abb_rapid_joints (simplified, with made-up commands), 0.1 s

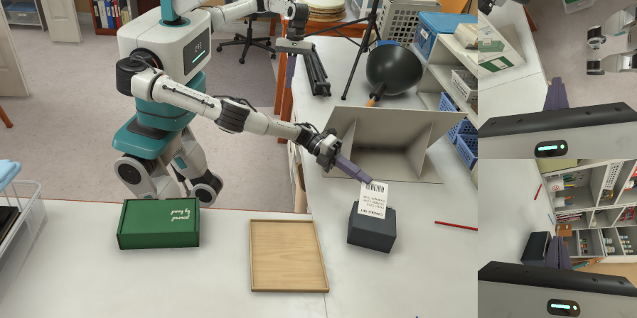R joints 81 3 -118 56 11 -76 43, 759 -152 119, 89 -43 -15, 1 -29 96, 0. L joints 104 60 -91 112 108 -85 -30, 422 212 196, 4 -26 -97, -99 -13 0, 0. Torso joints 321. Base. Camera 650 -1099 871, -23 75 -62, 94 33 4
T_ROB_R: MoveAbsJ [80.6,2.8,-118.5,55.7,11.0,-76.3,43.0], v10, fine, tool0;
T_ROB_R: g_MoveTo 0.2;
T_ROB_L: MoveAbsJ [103.8,60.4,-90.8,112.0,108.0,-84.6,-29.9], v10, fine, tool0;
T_ROB_L: g_MoveTo 0.0;
Set_torso [321.2];
Set_base [0.0,0.0,0.0];

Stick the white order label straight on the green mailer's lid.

T_ROB_R: MoveAbsJ [86.4,4.5,-119.7,64.4,13.8,-82.8,38.9], v400, fine, tool0;
T_ROB_R: g_MoveTo 0.3;
T_ROB_L: MoveAbsJ [103.7,60.4,-90.8,112.1,108.0,-84.5,-29.9], v10, fine, tool0;
Set_base [-0.1,-0.1,0.0];
